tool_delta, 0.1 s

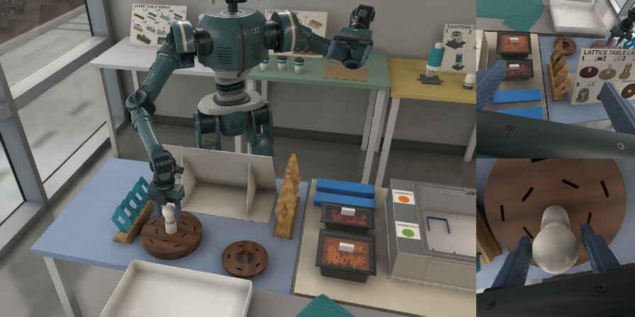R -250 946 1076, 0 100 0, 97 0 -24, 57. L 363 534 1408, -42 51 -75, -87 0 49, 110. Base. Camera 1055, -1 56 83, 100 2 0

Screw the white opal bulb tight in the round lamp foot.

R501500500500500480500 L500500500 B500500500
